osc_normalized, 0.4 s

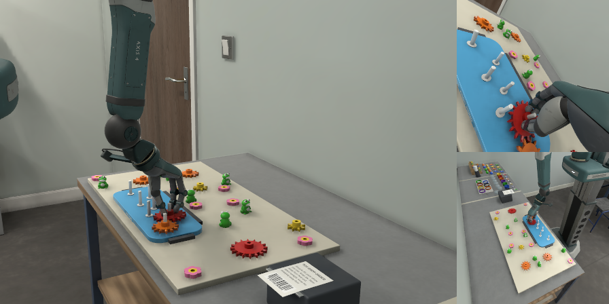R 454 150 52, 5 -10 -99, 88 47 -1, 15, tips 15 31 125, 24 62 126, 7 61 125. Base. Camera 212 -945 503, 32 91 -27, 94 -34 0

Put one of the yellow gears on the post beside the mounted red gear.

[0.168, -0.080, 0.087, 0.093, 0.033, -0.220, 0.19, 0.005, -0.070, -0.005, 0.000, 0.062, 0.001, -0.001, 0.073, 0.001, 0.000, 0.000, 0.000]
